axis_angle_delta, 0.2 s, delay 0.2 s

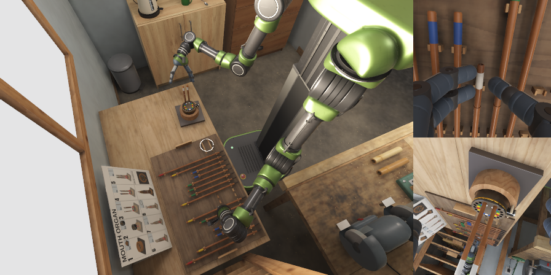R 464 -378 936, 18 65 -73, -91 -18 -38, 126, tips 0 -75 146, 12 74 147, -12 74 147. L 458 428 818, 1 2 -100, 11 -99 -2, 12, tips 0 15 146, 12 -14 147, -12 -14 146. Base. Camera 559 502 1911, -12 -43 -90, -96 28 0

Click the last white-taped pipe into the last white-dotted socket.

right position: 0.0 0.0 0.0
left position: -0.2 0.2 -0.3; rotation: -0.05 0.90 0.43 0.4; thumb: 0.0 0.0 0.0; index: 0.0 0.1 0.0; middle: 0.0 0.0 0.0
base: 0.0 0.0 0.0
